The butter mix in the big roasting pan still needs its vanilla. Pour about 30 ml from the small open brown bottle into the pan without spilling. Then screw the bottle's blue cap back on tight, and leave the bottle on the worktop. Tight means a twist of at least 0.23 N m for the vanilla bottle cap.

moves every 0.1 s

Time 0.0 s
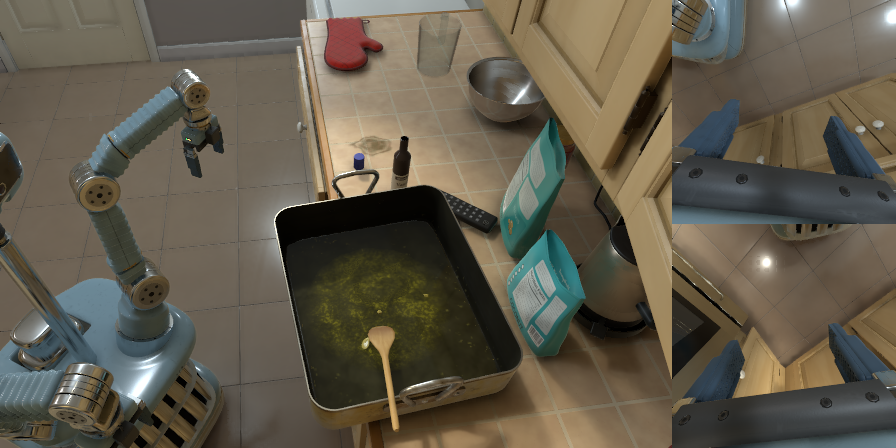C549 R405746333500600500542500591094e334722344 L413739516500600500542500591094e357718473

R499499500 L499499500
R499496500 L499496500
R499490500e500491500 L499490500e500491500
R499481500e500482500 L499481500e500482500
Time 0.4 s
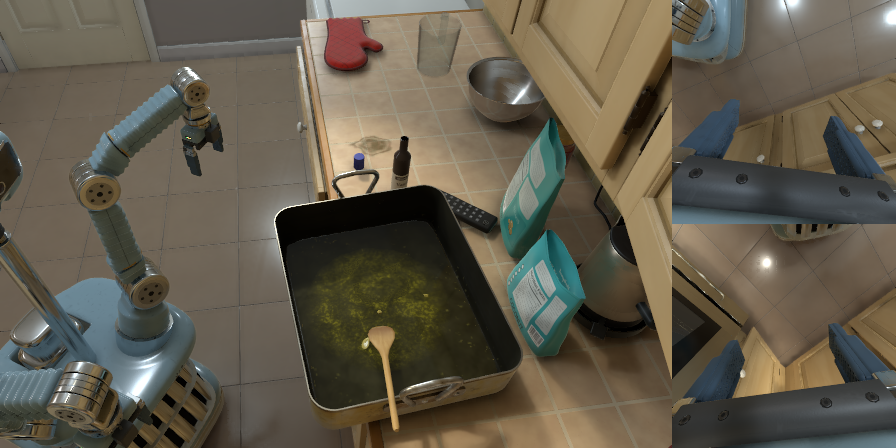C549 R405744333500600500542500591094e334722344 L413737516500600500542500591094e357717473

R499474500e501476500 L499474500e500476500
R499470500e503477500 L499470500e502477502
R500473500e502478500 L500473500e502477501
R499475500e501478500 L499475500e501477500
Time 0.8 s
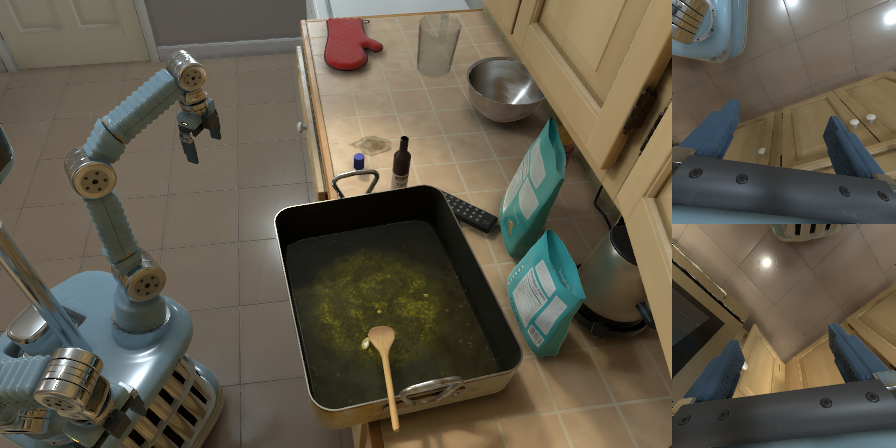C549 R405733333500600500542500591094e335712344 L413726516500600500542500591094e358708474

R499477500e500478500 L499477500e500478500
R499477500e499478500 L499477500e499478500
R499482500e497477500 L499482500e497477498
R499490500e496483500 L499490500e497484497
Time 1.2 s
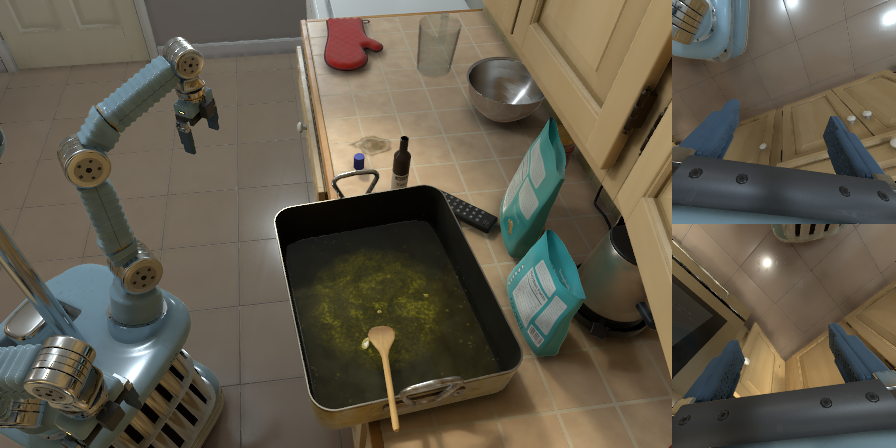C549 R405726333500600500542500591094e335703344 L413719515500600500542500591094e357699473

hold
hold
hold
hold
hold
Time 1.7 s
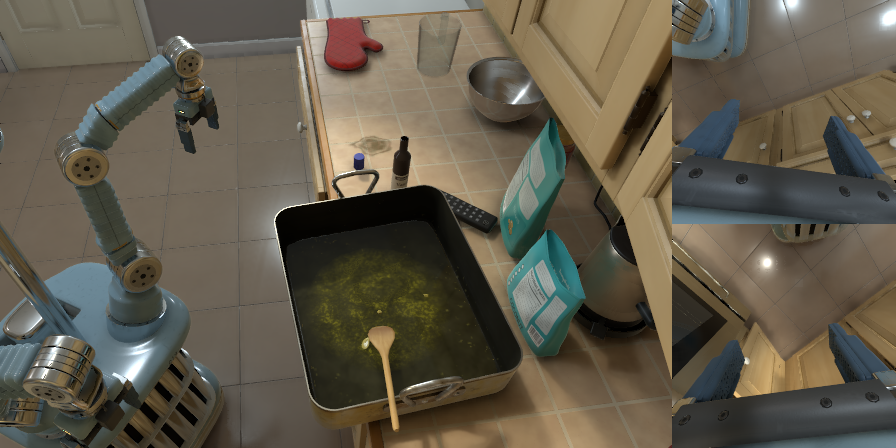C549 R405725333500600500542500591094e334701344 L413719515500600500542500591094e357697473

L504497499499500498500
L510496496498499496497
L519495492497499493500
L527493489496499490500
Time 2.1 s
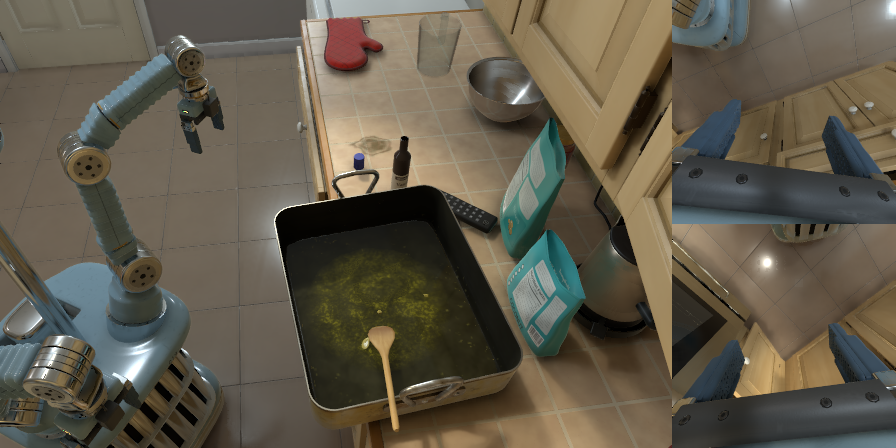C549 R405725333500600500542500591094e334701344 L419718513506600497541500591091e358697474

L538491485495498487500
R499498501 L546490482494498484495
L551489480493497482500
L553488480493497481500
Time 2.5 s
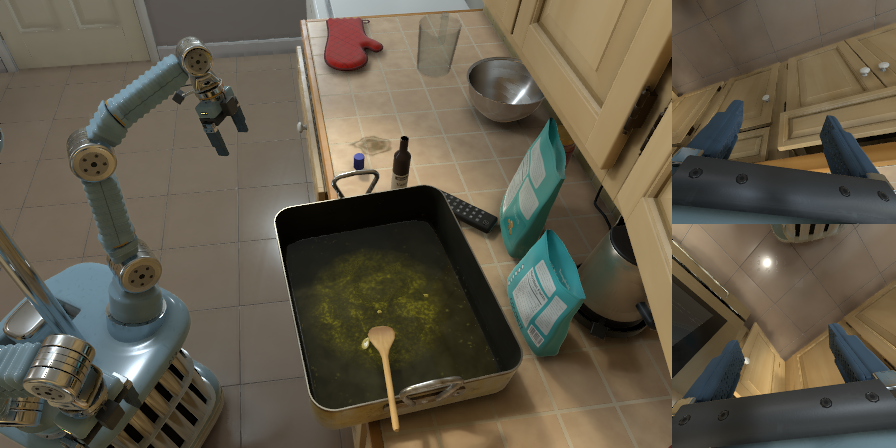C549 R405725333500600500542500591094e334701344 L438714506528596490537499593086e361697477

L555487480493497480500e509500503
L555486479493497480496
L554486479493497480500
L554486480493497480500
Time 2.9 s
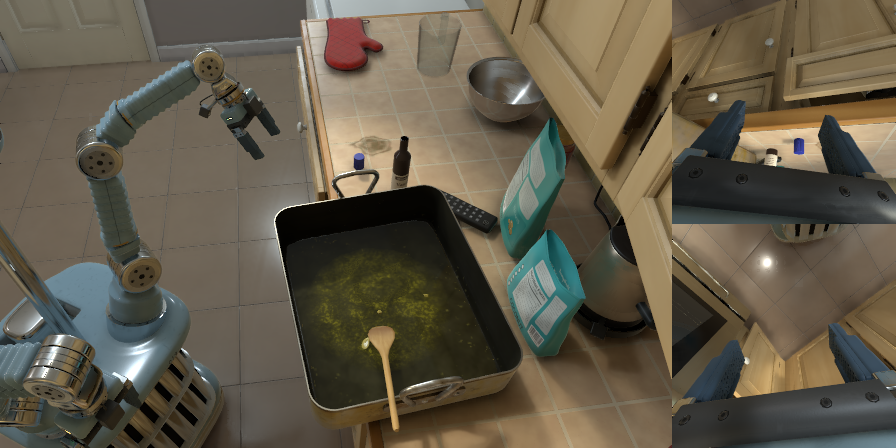C549 R405725333500600500542500591094e334701344 L460709498552584483533498594082e365697479

L554485480494497480500
L553485480494497480496
L553485480494497479500
L553485481494497479500
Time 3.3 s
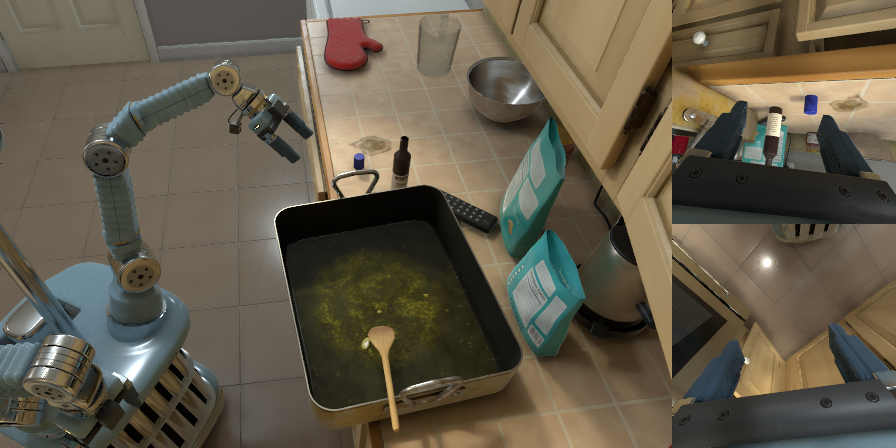C549 R405725333500600500542500591094e334701344 L482704490573565479529498596078e368698481

L553484481494497479500
L552484481494497480497
L551484481494497480500
L549485482494497481500
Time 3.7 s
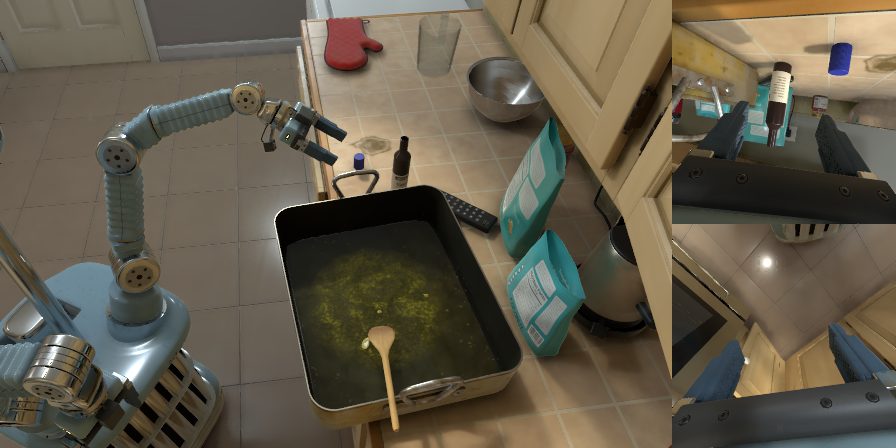C549 R405725333500600500542500591094e334701344 L503699483588542478525499597075e375700485

L541487484495497484500
L533488487496498486500
L522490491498499490500
L515493495498499493500
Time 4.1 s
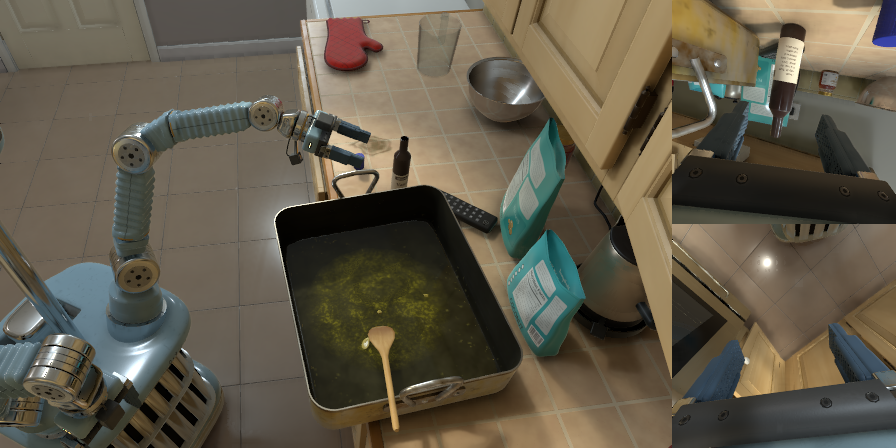C549 R405725333500600500542500591094e334701344 L516695478594526479522500598075e383702488

L507495497
L501497498500500498500
hold
hold
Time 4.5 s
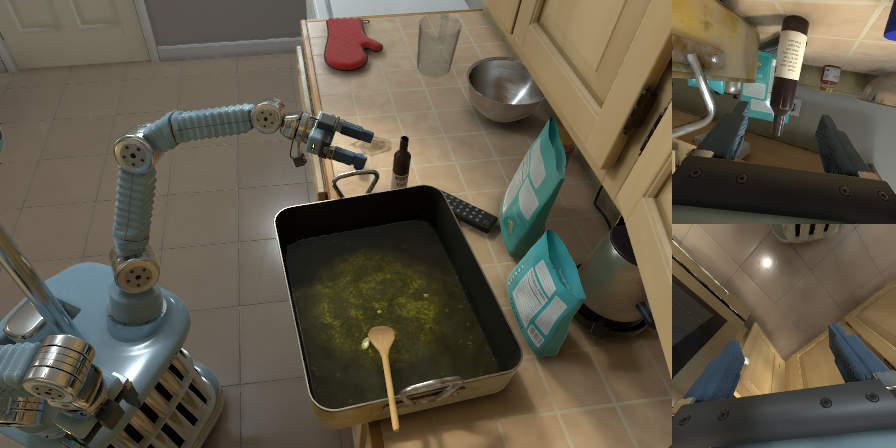C549 R405725333500600500542500591094e334701344 L517695478595524479522500598075e384702489

hold
hold
L499498500
L498497500
hold
L498497500
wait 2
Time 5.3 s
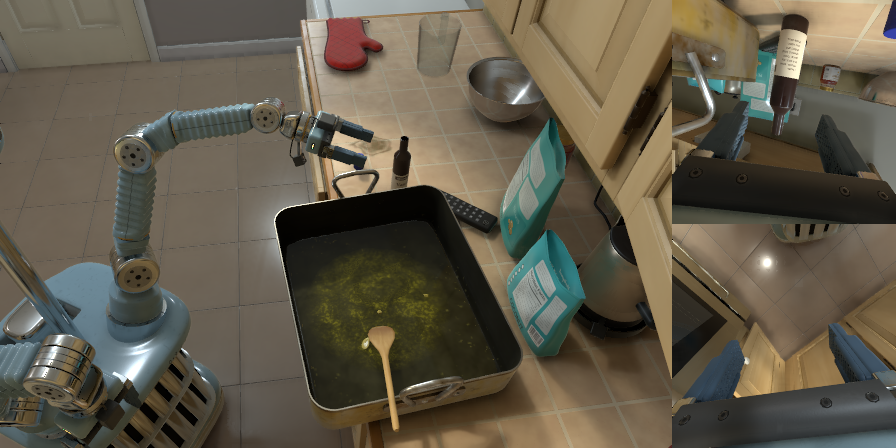C549 R405725333500600500542500591094e334701344 L517694478595524479522500598075e384702489

L503500499500500500493
L508501498500500500489
L517504496
L524506494
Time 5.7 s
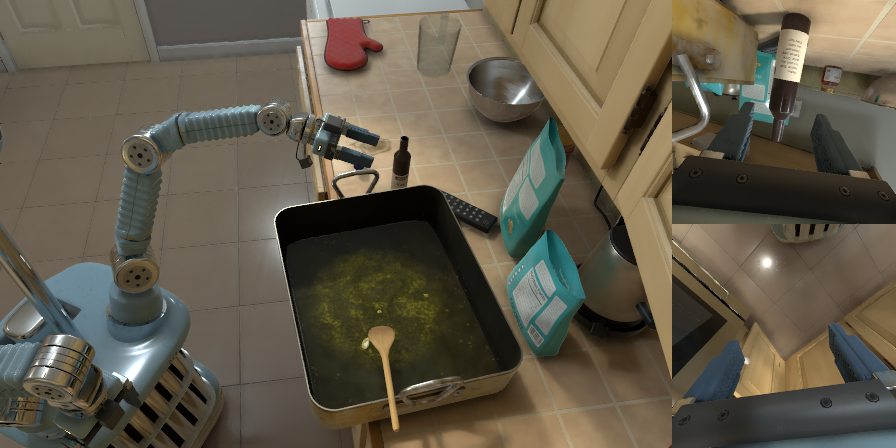C549 R405725333500600500542500591094e334701344 L522696477595524479522500598064e388704490

L529508492
L531507492
L529506493e534517503
L527506493500500500497
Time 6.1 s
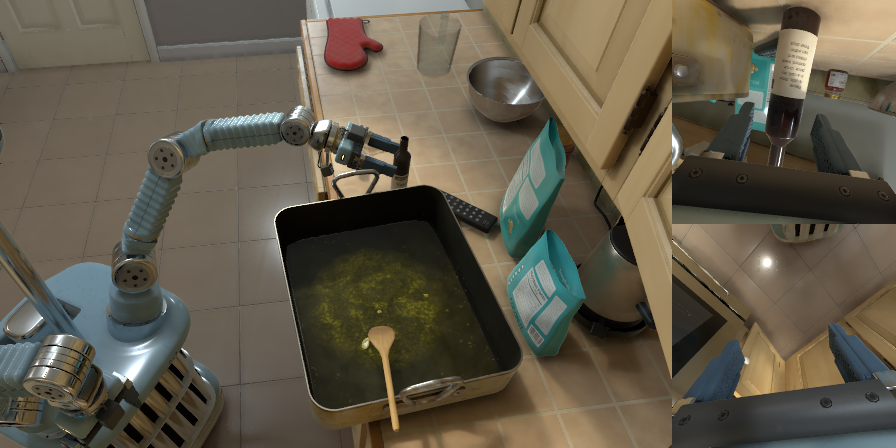C549 R405725333500600500542500591094e334701344 L534700474595525479522500598064e402710491

L521504495
L517503495
L512501497
L508500498
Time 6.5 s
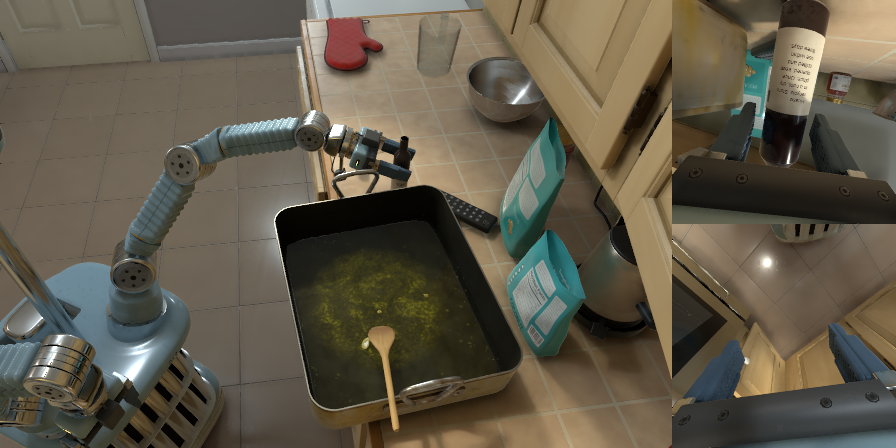C549 R405725333500600500542500591094e334701344 L541701472595525479522500598061e411715490

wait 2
L499498500
L499498500
hold
L498498500500500499493
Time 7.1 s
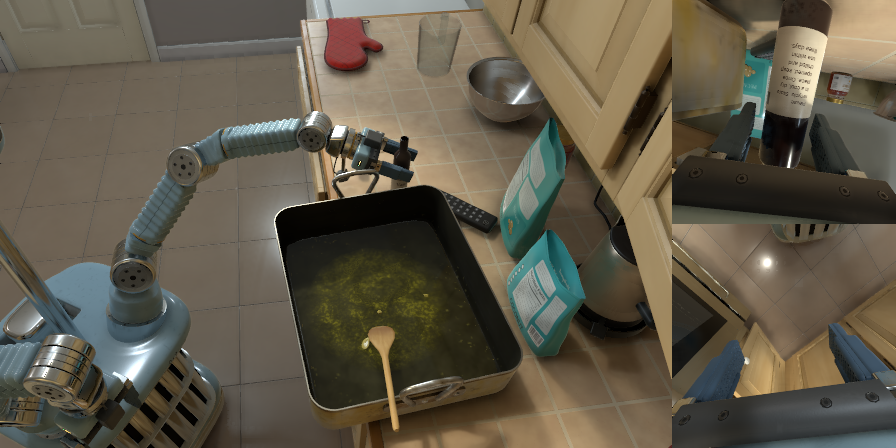C549 R405725333500600500542500591094e334701344 L542702472595525479522500598061e412715490

L497498499
L497498499500500500460
L497498499500500500460
L498498500500500500460
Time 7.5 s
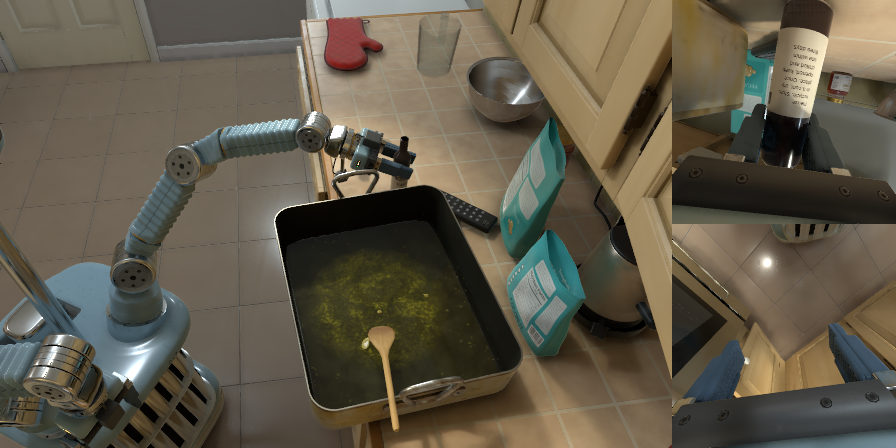C549 R405725333500600500542500591094e334701344 L542702472595524479522500598041e411715490

L499498500
L499496500
L498492500
L495485500503500498500
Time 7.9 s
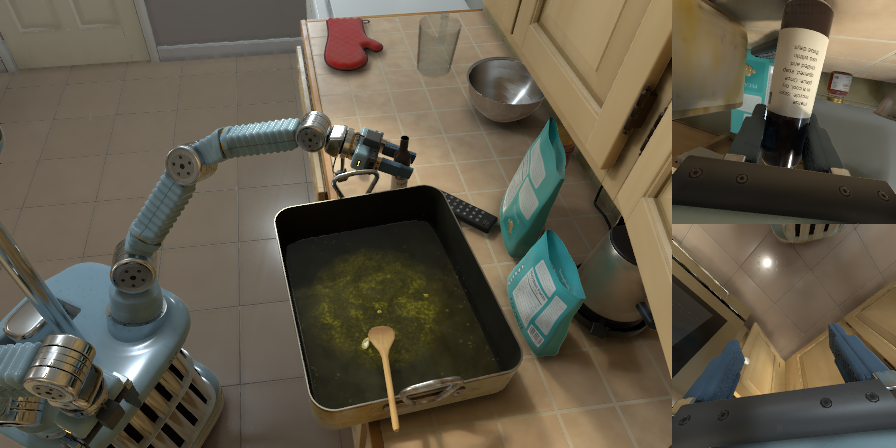C549 R405725333500600500542500591094e334701344 L542701472595524479522500598041e411715490

L492478501506501497500
L488471501509502495500
L485467499512503494500
L483464495515503492500
